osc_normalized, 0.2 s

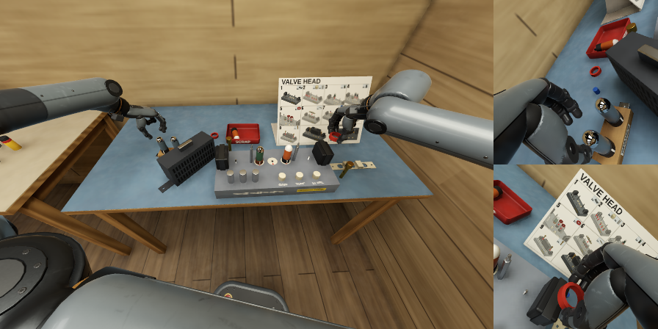R 626 -205 1000, 1 -1 -100, 97 25 0, 33, tips 16 21 123, 26 71 125, 6 70 125, -14 43 56. L 596 485 934, 1 -1 -100, -90 44 -1, 40, tips 16 -19 124, 26 -75 124, 6 -75 124, -13 -40 67. Camera 127 14 1358, 65 12 -75, 19 -98 0

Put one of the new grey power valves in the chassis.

[0.000, 0.001, 0.000, 0.000, 0.000, 0.000, 0.61, 0.008, 0.006, -0.001, 0.000, 0.000, 0.000, 0.000, 0.000, 0.000, 0.000, 0.000, 0.000, -0.006, 0.000, -0.093, 0.000, 0.000, 0.000, 0.17, 0.000, 0.000, 0.000, 0.000, 0.000, 0.000, 0.000, 0.000, 0.000, 0.000, 0.000, 0.000]
